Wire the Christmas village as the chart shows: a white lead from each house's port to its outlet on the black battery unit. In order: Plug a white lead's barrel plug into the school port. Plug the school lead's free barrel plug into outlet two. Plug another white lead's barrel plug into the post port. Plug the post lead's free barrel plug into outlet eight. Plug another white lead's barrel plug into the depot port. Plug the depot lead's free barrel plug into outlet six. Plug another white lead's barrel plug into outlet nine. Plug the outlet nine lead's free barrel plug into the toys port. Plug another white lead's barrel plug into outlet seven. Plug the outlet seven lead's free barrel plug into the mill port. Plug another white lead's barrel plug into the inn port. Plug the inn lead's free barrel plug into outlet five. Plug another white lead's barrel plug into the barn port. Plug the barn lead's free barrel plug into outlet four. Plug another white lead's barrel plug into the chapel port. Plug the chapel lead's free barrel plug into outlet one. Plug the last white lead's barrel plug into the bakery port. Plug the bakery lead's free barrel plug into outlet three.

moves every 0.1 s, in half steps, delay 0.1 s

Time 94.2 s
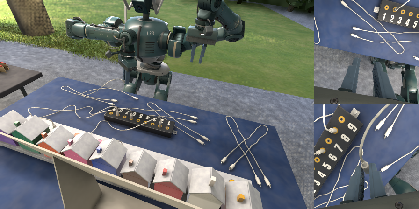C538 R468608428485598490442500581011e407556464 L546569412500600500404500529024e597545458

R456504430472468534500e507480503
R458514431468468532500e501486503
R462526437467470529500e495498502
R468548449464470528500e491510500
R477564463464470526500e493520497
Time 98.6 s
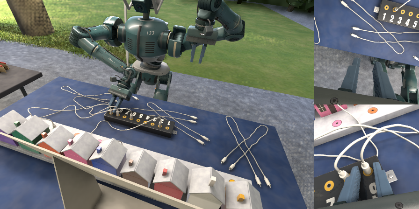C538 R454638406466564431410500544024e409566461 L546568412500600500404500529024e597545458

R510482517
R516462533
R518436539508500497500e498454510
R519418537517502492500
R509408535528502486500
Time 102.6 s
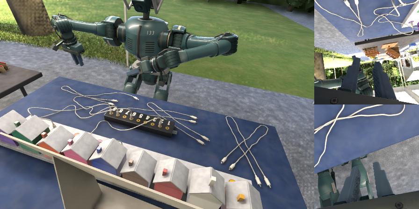C538 R397608471508598516410500544024e355567527 L468594423413544524463475411024e584557439

L385536512563440511500
L394538517560438507500
R500500500 L407538522557436504500
L427538527555434500500
L450542528551432494500
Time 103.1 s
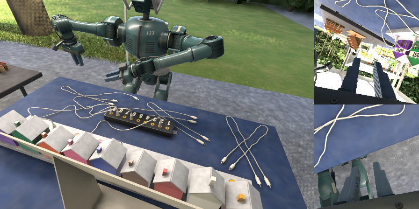C538 R397608471508598516410500544024e355568527 L441604429407534491519528406024e563557429

L473544532549430489500e404482484
L499544532546428485500
L520546533541426481500
L536544531538426479500
L548540530533424480500
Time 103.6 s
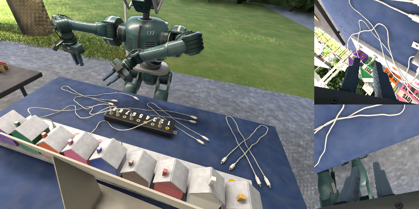C538 R397609471508598516410500544024e355567527 L442616437433558454574551457024e538554427

L558540528529422480500e415498510
L564540528526422476500
L567540527525422474500
L569542531524422471500
L570544535521424468500
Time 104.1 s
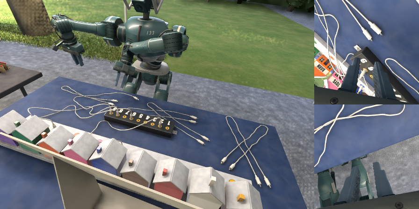C538 R397608471508598516410500544024e355568527 L460627445489581442589534530024e519557430

L568542543521426463500e442516518
L561534549520434461500e442490527
L551524547516444463500e452490525
L530512531510468478500e475500513
Le495504502
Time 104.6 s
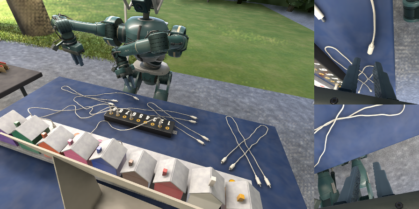C538 R397609471508598516410500544024e355568527 L475635456542583462566501575024e506559434

L500500500503498499500
hold
L500502500
hold
L505508493
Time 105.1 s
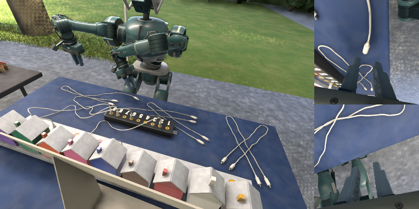C538 R397608471508598516410500544024e355568527 L475635456543583464565500576024e506559434

L513518486
L517528481
L518534479
L515534485
L510530491
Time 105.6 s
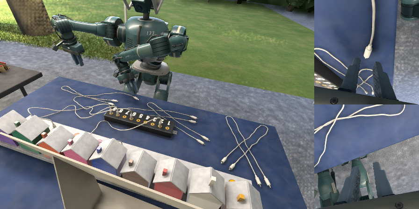C538 R397609471508598516410500544024e355568527 L479642452543583464565500576024e509563432

L505526493
L502522496
L500518500
L500514500
L500512500
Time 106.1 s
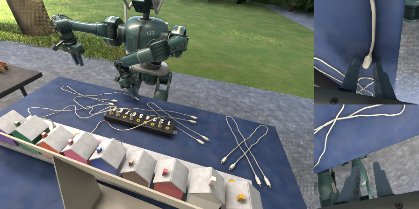C538 R397609471508598516410500544024e355568527 L479648451543583464565500576024e509566431

L500508500
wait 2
L500502500500500500477
L503500499
hold
L501498498
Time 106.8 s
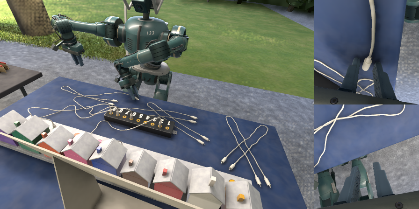C538 R397609472508598516410500544024e355568527 L480648451543583464565500576024e509566431

L500486500e502486501
L500472500501496503500e505474502
L500458500504486506500e525472493
L500446500508476512500
L500430500512466518500
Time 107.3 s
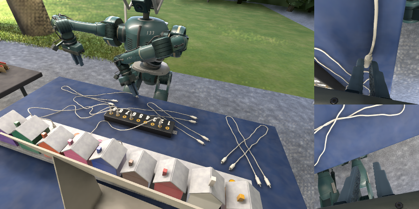C538 R397608471508598516410500544024e355567527 L480640451542586470557501582011e514561430

L500418500514458524500
L498412499513454525500
L498414495512452527500
L492420479508452527500e577468499
L487430459505454528500e571474503
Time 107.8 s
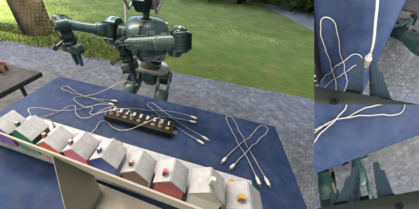C538 R397609472508598516410500544024e355568527 L479617449526596495518500598011e535552428

L483452440503456528500e561490501
L479472425500454529500
L475490419496454529500
L474498416494454528500
L474500416491456529500
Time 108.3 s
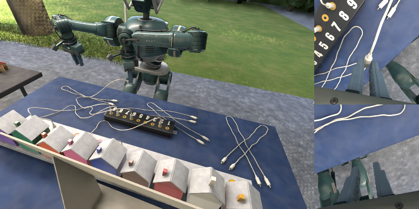C538 R397609471508598516410500544024e355567527 L473610429501600500475500597011e548553427

L474500416488456527500e522508501
L476500417486454527500e513504501
L476498417484454526500e511504500
L476500417483456523500e503504499
L474500416481454522500
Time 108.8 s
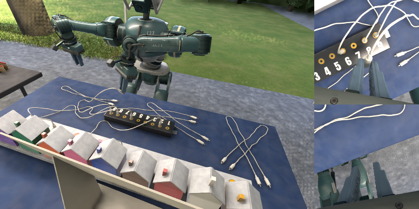C538 R397608471508598516410500544024e355568527 L466610407479596483437500578011e552555427

L473500418478454521500
L475500419477456518500
L474500416476454515500
L474500416474454515500e455498498
L473500418471454511500e445498500
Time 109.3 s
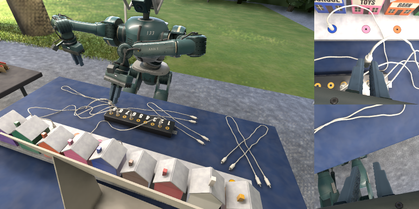C538 R397609471508598516410500544024e355568527 L459610384478586454410500543011e544556426

L475502419472454509500e436506500
L474514421471454507500e419516501
L476528426470454504500e412528505
L481550444469454501500e408542510
L487568461470456500500e406556515
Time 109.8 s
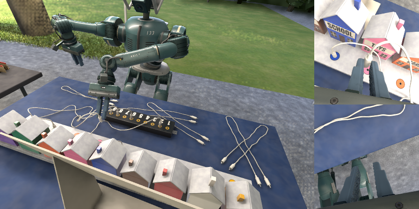C538 R397608471507598516410500544024e355568527 L453616364499569428400500501011e523562427

L491572481472460499500
L495564496477466497500
L499552502486480496500
L498540504493492497500
L499522502
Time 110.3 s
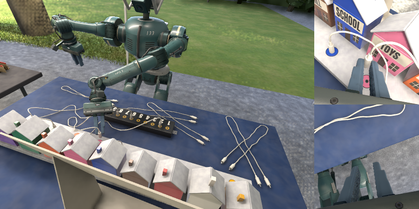C538 R397608471508598516410500544024e355568527 L452632361520556420403500476011e507576432

L499508502500500500500
hold
hold
L484502506
L474506510
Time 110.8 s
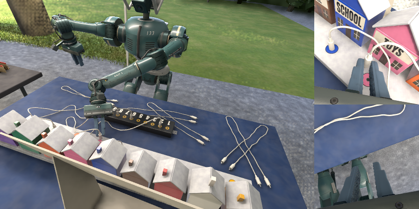C538 R397608471508598516410500544024e355568527 L451633361520556420403500476011e505577433

L479516508
L495524502
L500524500
L500520500
L500518500
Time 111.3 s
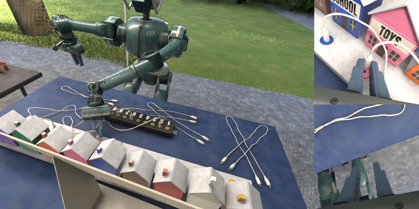C538 R397609471508598516410500544024e355568527 L448638362520556420403500476011e502582435

L500516500
L499516502
L499518502502500501500
L500524504505500502500e497506501
L500530504508500501500e497506503
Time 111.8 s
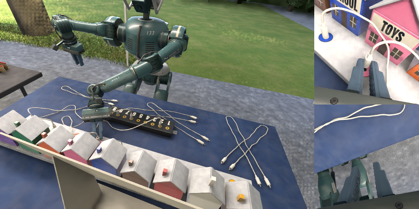C538 R397608472508598516410500544024e355568527 L448640362520555419403499476011e501583435

L500536504
L500540504
L499542506
L501540507
L501536507512502503500
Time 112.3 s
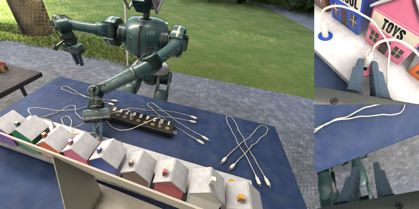C538 R397608472508598516410500544024e355568527 L448641362520554418403500475012e500584436

L500532504
L501526503509500500500
L500518500507500499500
L500512500504500500500
L501506498
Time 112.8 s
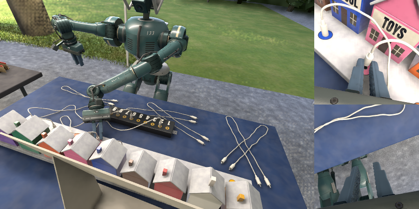C538 R397608472508598516410500544024e355568527 L448641363520555419403500476011e501584436

L501506498502500501500
hold
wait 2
L500502500
L499498502
L500498504
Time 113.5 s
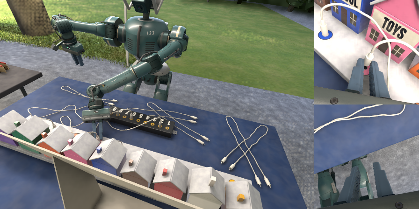C538 R397608471508598516410500544024e355568527 L448641363520556419403500476011e501583435

L500498504
L499502502
L499506502
L502510501502500501500
L502514501
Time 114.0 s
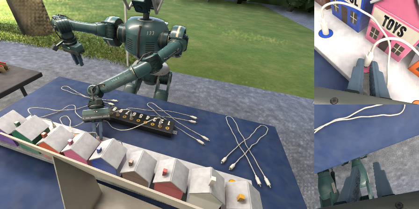C538 R397608472508598516410500544024e355568527 L448642363520556419403500476011e501583435

L501518503
L501518503504500500500
hold
hold
L502512501
L502508501502500501500
